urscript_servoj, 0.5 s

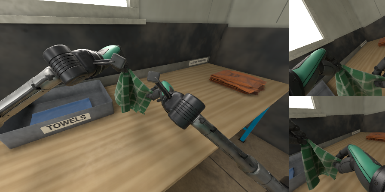R joints 53 28 -43 126 4 -78 97, 575 -20 206, 55 58 -61, 83 -48 29, 0, tips 16 40 123, 19 55 125, 5 56 125, -13 50 122, -28 51 110. L joints 77 45 -48 121 28 -62 59, 606 74 306, 62 -30 -72, -73 10 -67, 0, tips 17 -40 125, 20 -54 127, 4 -49 126, -13 -47 122, -27 -49 109. Torso joints 179. Base. Head 0 20. Camera 187 0 444, 85 0 -53, 0 -100 0
servoj([0.9266, 0.4924, -0.7479, 2.1959, 0.0644, -1.3572, 1.6886]) # right
rq_move(255) # right
set_thumb([0.016, 0.040, 0.123]) # right
set_index([0.019, 0.055, 0.125]) # right
set_middle([0.005, 0.056, 0.125]) # right
set_ring([-0.013, 0.050, 0.122]) # right
set_little([-0.028, 0.051, 0.110]) # right
servoj([1.3512, 0.7931, -0.8352, 2.1110, 0.4813, -1.0885, 1.0314]) # left
rq_move(255) # left
set_thumb([0.017, -0.040, 0.125]) # left
set_index([0.020, -0.054, 0.127]) # left
set_middle([0.004, -0.049, 0.126]) # left
set_ring([-0.013, -0.047, 0.122]) # left
set_little([-0.027, -0.049, 0.109]) # left
set_torso([0.179])
set_base([0.000, 0.000, 0.0000])
set_head([0.0010, 0.3525])

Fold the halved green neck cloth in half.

servoj([0.9958, 0.5699, -0.7392, 2.1868, 0.1572, -1.2971, 1.5178]) # right
set_thumb([0.020, 0.073, 0.105]) # right
set_index([0.020, 0.035, 0.116]) # right
set_middle([0.005, 0.045, 0.120]) # right
set_ring([-0.013, 0.049, 0.122]) # right
set_thumb([0.017, -0.060, 0.118]) # left
set_index([0.019, -0.038, 0.120]) # left
set_middle([0.005, -0.044, 0.123]) # left
set_head([0.0011, 0.3538])
